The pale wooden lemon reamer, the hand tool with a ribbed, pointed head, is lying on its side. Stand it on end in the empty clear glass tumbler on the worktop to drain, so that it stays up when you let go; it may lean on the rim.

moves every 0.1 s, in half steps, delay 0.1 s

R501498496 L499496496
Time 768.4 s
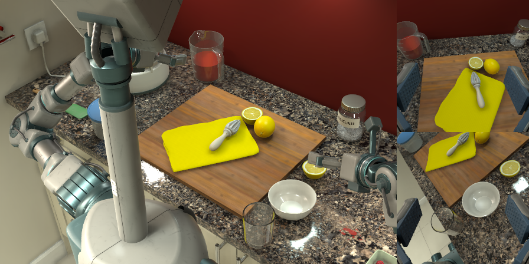C539 R561710480461546580591535524096e586745383 L472692566568538562566503425096e378726533

L501498496
L502504498498500500500
L508512502496498501500e504500503
R498496498 L514524503493498503500e507498504
L520534504489498504500e509502506
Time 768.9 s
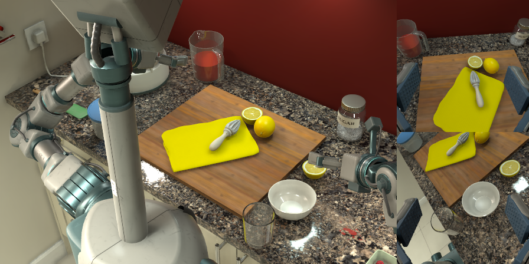C539 R561710479461546580591535524096e586745383 L473694567568539562567502426096e379726534

L523544505487498505500e512504509
L527552506485496505500e514504509
L532562505484496507500e516506510
L535568501484496509500
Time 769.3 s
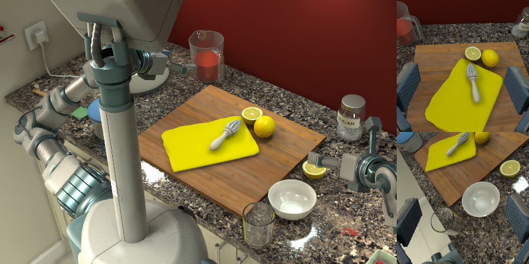C539 R561710480461546580591535524096e586745383 L479705569565549559569496427096e382728536

L533574499484494509500e522508513
R501498496 L533576497483494511500e524506513
L534580495483494513500e528504514
L530578492485494511500e524502513
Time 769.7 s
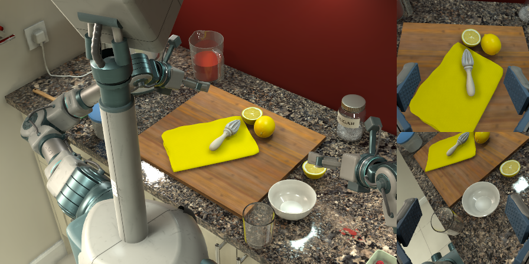C539 R561710480461546580591535524096e586745383 L487722569558561554572493431096e387728538

R499498496 L525578489487494512500e526502512
L521574488489494514500e528502512
L517568487491494514500e526498512
L511564488491494512500e520500510
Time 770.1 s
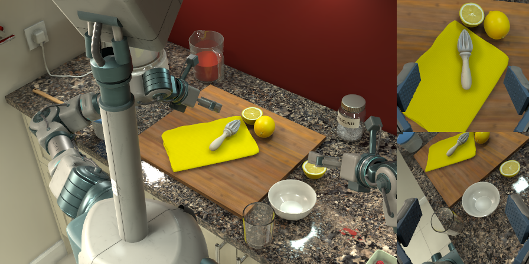C539 R561710480461546580591535524096e586745383 L493740567549571551576494435096e392728541

L506554489494494511500e516496510
L504544491496496509500e515496507
L504534491496498507500e515500505
L502526492498498508500e515502505
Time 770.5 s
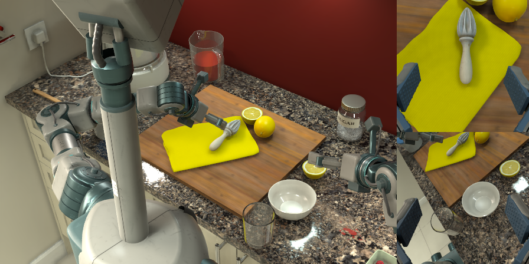C539 R561710480461546580591535524096e586745383 L495752566541577549579498438096e394727542

L499516494499498506500e513500505
L499506496
hold
hold
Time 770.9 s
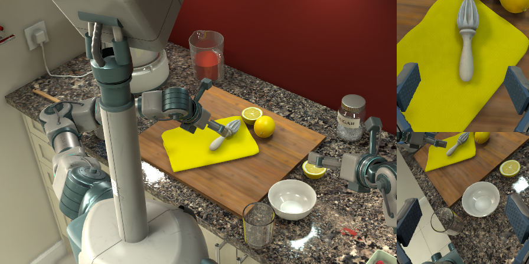C539 R561710480461546580591535524096e586745383 L495756565538578549579500439096e395727542

hold
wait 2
L501494496
L501492494
hold
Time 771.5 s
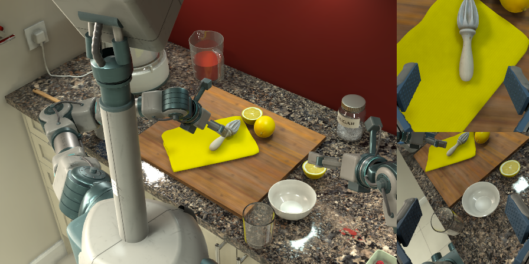C539 R561710480461546580591535524096e586745383 L495755565538578549579500439096e395727542

L499496496
hold
hold
L502506498500500500488
L505518497500500500477
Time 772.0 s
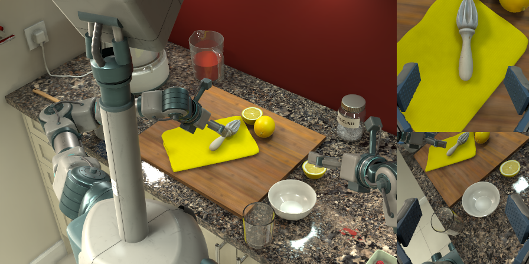C539 R561710480461546580591535524096e586745383 L495756565538579549579500439096e395727542

L507530497
L508538500502500500475
L508542502
L507540504500500500485
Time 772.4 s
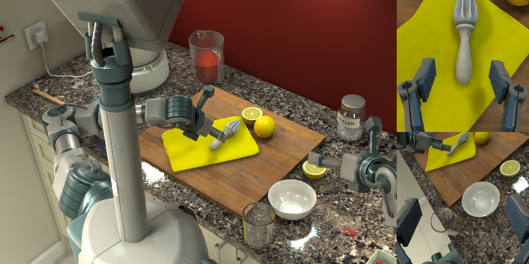C539 R561710480461546580591535524096e586745383 L497764565538578549579500439061e396730542

L505532503
L504524503
L500516500
L500508498
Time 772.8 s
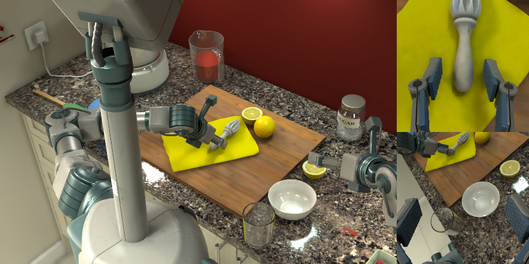C539 R561710480461546580591535524096e586745383 L498771566538579549579500439050e397733542

L500502498
hold
hold
L498496498500500500460
L498496498500500500460
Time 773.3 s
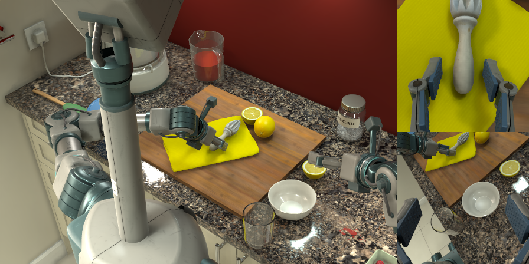C539 R561710480461546580591535524096e586745383 L498772566538579549579500439050e397733542

L500496498500500500460
L500496498500500500464
hold
hold
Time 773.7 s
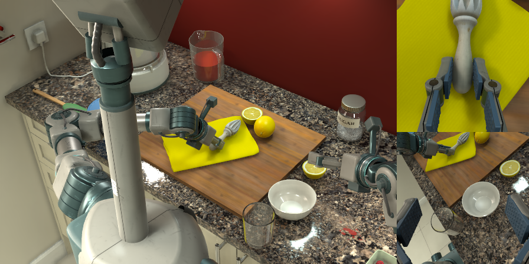C539 R561710480461546580591535524096e586745383 L498772567538579549579500439023e397733542

hold
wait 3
L499482496
L499464494
L503438486496496499500
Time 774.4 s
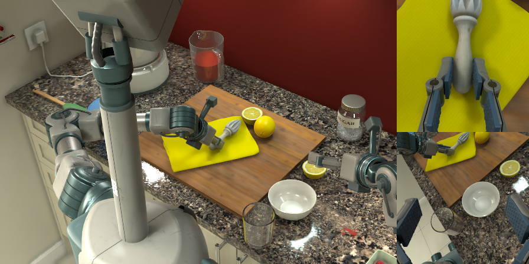C539 R561710480461546580591535524096e586745383 L498769566538579549579500439023e397732542

L506418479492492500500
L510414471483488503500
L512422464475484503500e555482520
L513432460471480502500
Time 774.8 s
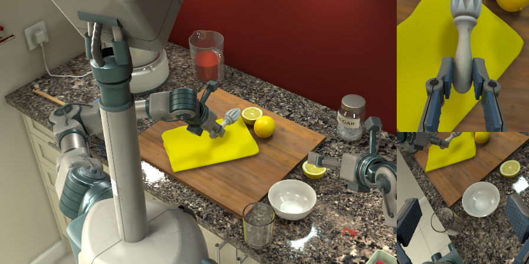C539 R561710480461546580591535524096e586745383 L499753562534583544583495445023e405728545

L513440458469480502500
L514444454469480502500
L515446450469480502500e555474512
L517448446471480502500e549458510
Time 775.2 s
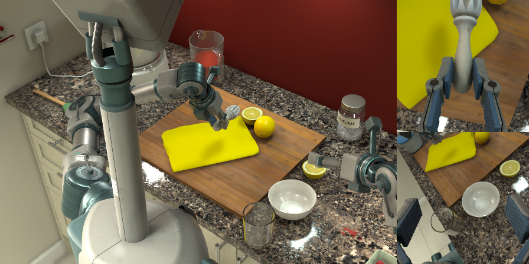C539 R561710480461546580591535524096e586745383 L502741553527592528591486460023e416724548

L518450444471480502500e539452508
L516454442469480502500e538450504
L517456440469480502500e535450501
L517458440469480502500e529450500
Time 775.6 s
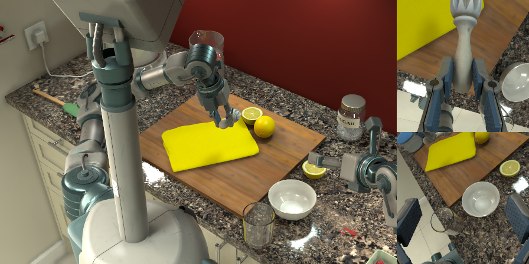C539 R561710480461546580591535524096e586745383 L505731541522597511596481478023e424713549

L517462438469480502500e525456499
Re500500502 L519464439469480502500e529470498
L519466437471480502500e535482497
L520472435471480502500e531494498
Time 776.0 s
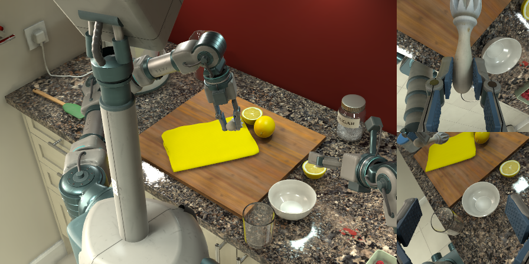C539 R561710479461546580591535524096e586745383 L509724528519598492598481498023e429706549

L520472433469480502500
L520474435469480502500
L520476435471480502500
L520480433471482502500
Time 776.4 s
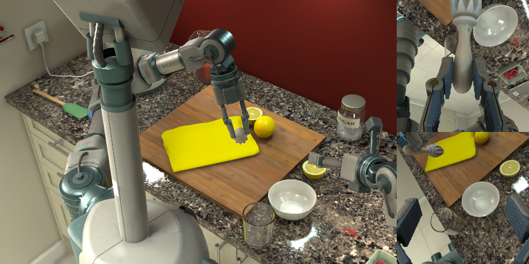C539 R561710479461546580591535524096e587745383 L514719514520594474597485517023e435705548

L523482431469482500500
L523486431469480500500
L520490433469480502500
L521494429469480502500
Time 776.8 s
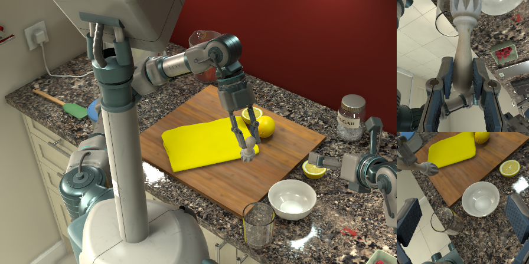C539 R561710479461546580591535524096e587745383 L518716499523587457594492534023e440706548

L524498425471482500500
L523508427480486500500
L520520433487492501500
L513522456
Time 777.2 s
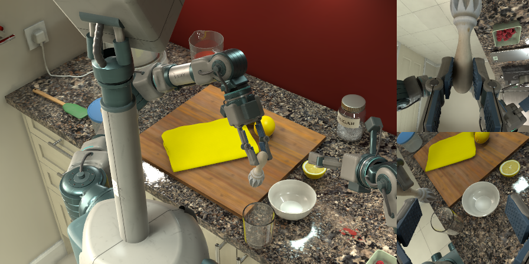C539 R561710479461546580591535524096e587745383 L523717484528579445589501546023e445709547

L506518479
L500510492
hold
hold
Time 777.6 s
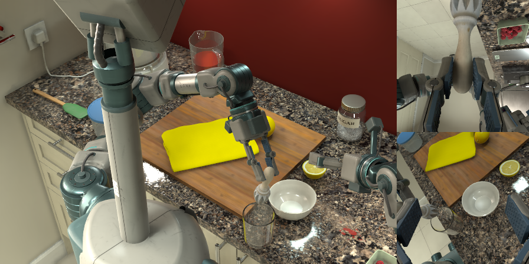C539 R561710479461546580591535524096e587745383 L525721479528578444588502547023e446710547

L498498500
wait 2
L496498501
hold
L496498501
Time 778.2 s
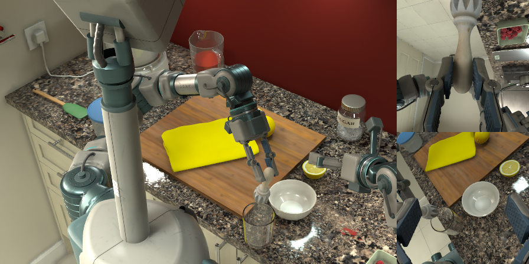C539 R561710479461545580591535524096e586745383 L525721479528578444588502547023e446711547

hold
hold
hold
L497508495
L495522493
